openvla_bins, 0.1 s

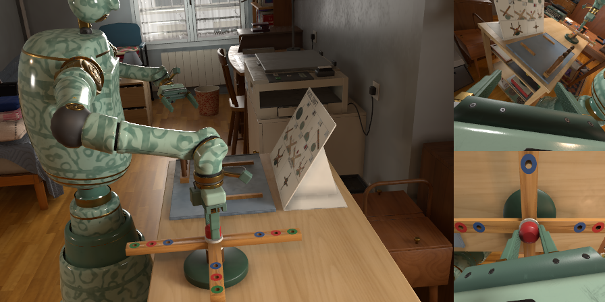R -34 186 1113, 5 92 38, 28 36 -89, 37. L -176 -180 1901, 54 68 -50, -78 18 -60, 110. Base. Camera 1486, -6 -92 -38

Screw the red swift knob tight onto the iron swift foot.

128 128 128 130 161 142 0 128 128 128 128 128 128 255 128 128 128
